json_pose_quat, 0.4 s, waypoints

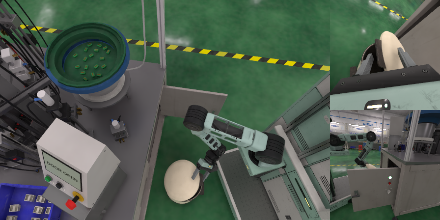R 540 -121 308, 66 54 -53, 73 -29 62, 70. Camera 762 24 1735, -10 -41 -91, -96 27 -2
{"arm": {"position": [0.540, -0.121, 0.308], "rotation": [0.032, 0.640, 0.595, 0.485], "gripper": 0.070}}

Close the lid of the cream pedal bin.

{"arm": {"position": [0.509, -0.109, 0.230], "rotation": [0.036, 0.609, 0.609, 0.506]}}
